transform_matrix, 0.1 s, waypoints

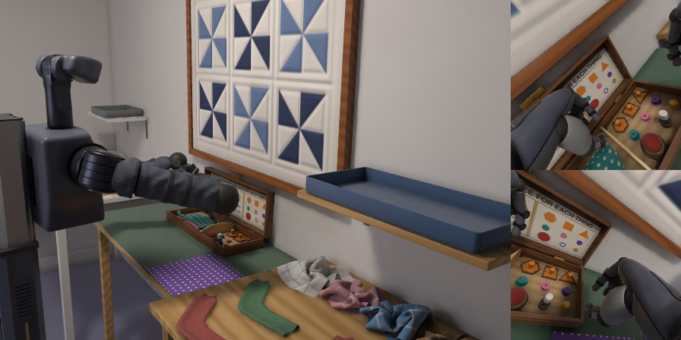R 553 -101 138, 27 -1 -96, 87 -42 25, 12, tips 15 28 124, 15 66 125, 7 43 75, -10 40 66, -21 39 60. L 650 57 138, 13 -23 -97, -78 58 -24, 12, tips 15 -28 124, 16 -66 126, 6 -43 74, -10 -40 66, -21 -39 60. Base. Camera -454 -1418 705, 65 73 -23, 75 -66 1
right matrix: 0.409 0.872 0.268 0.553 0.907 -0.421 -0.014 -0.101 0.100 0.249 -0.963 0.138; gripper: 0.012; thumb: 0.015 0.028 0.124; index: 0.015 0.066 0.125; middle: 0.007 0.043 0.075; ring: -0.010 0.040 0.066; little: -0.021 0.039 0.060
left matrix: -0.611 -0.781 0.128 0.650 -0.785 0.577 -0.225 0.057 0.102 -0.238 -0.966 0.138; gripper: 0.012; thumb: 0.015 -0.028 0.124; index: 0.016 -0.066 0.126; middle: 0.006 -0.043 0.074; ring: -0.010 -0.040 0.066; little: -0.021 -0.039 0.060
base: 0.000 0.000 0.000

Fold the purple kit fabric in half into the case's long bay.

right matrix: 0.409 0.872 0.268 0.553 0.907 -0.421 -0.016 -0.099 0.099 0.249 -0.963 0.138; thumb: 0.015 0.027 0.124; ring: -0.010 0.040 0.065
left matrix: -0.604 -0.785 0.136 0.650 -0.790 0.568 -0.230 0.058 0.103 -0.247 -0.964 0.138; index: 0.015 -0.066 0.126; little: -0.022 -0.039 0.060
base: 0.000 0.000 -0.079
